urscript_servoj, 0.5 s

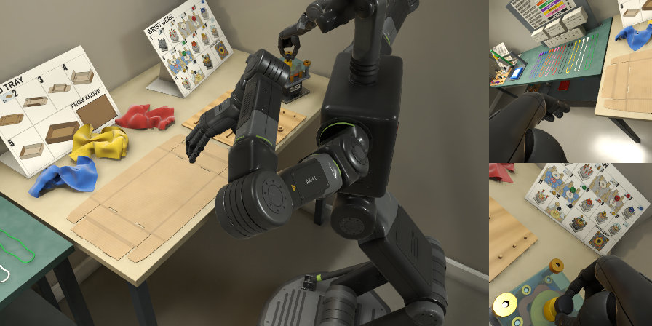R joints 51 114 -73 97 105 -31 -4, 302 -649 163, 1 -1 -100, 97 -25 1, 10, tips 17 29 124, 17 63 125, 7 45 63, -10 43 56, -22 42 51. L joints 138 64 -86 141 -78 107 -87, 276 239 387, 0 1 -100, -94 -34 0, 96, tips 15 12 123, 21 -106 124, 4 -106 125, -13 -107 122, -28 -104 102. Torso joints 327. Base. Camera -34 1056 1069, 23 -74 -64, -96 -27 -3
servoj([0.8891, 1.9832, -1.2726, 1.6884, 1.8355, -0.5375, -0.0661]) # right
rq_move(227) # right
set_thumb([0.017, 0.029, 0.124]) # right
set_index([0.017, 0.063, 0.125]) # right
set_middle([0.007, 0.045, 0.063]) # right
set_ring([-0.010, 0.043, 0.056]) # right
set_little([-0.022, 0.042, 0.051]) # right
servoj([2.4124, 1.1111, -1.5009, 2.4536, -1.3612, 1.8664, -1.5129]) # left
rq_move(0) # left
set_thumb([0.015, 0.012, 0.123]) # left
set_index([0.021, -0.106, 0.124]) # left
set_middle([0.004, -0.106, 0.125]) # left
set_ring([-0.013, -0.107, 0.122]) # left
set_little([-0.028, -0.104, 0.102]) # left
set_torso([0.327])
set_base([0.000, 0.000, 0.0000])

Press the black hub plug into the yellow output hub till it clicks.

servoj([0.8872, 1.9719, -1.3086, 1.6856, 1.8282, -0.4907, -0.0734]) # right
rq_move(255) # right
set_thumb([0.019, 0.051, 0.116]) # right
set_index([0.019, 0.041, 0.117]) # right
set_ring([-0.011, 0.042, 0.056]) # right
set_little([-0.021, 0.042, 0.050]) # right
servoj([2.4121, 1.1101, -1.5010, 2.4532, -1.3613, 1.8664, -1.5124]) # left
set_base([0.000, 0.000, 0.0004])
